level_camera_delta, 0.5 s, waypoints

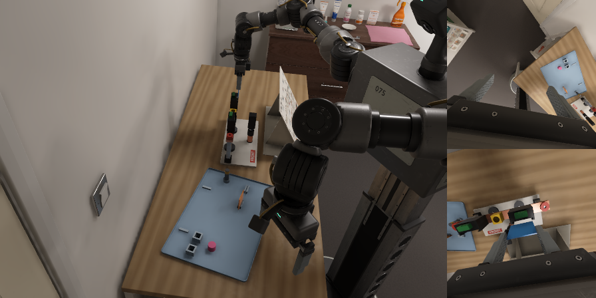R 115 879 1478, 0 100 0, 10 0 100, 59. L 144 614 419, 0 100 0, -46 0 89, 110. Base. Camera 1952, 3 66 75, 100 -5 0

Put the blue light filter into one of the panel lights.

R499507503501500500489 L500500499 B500500500
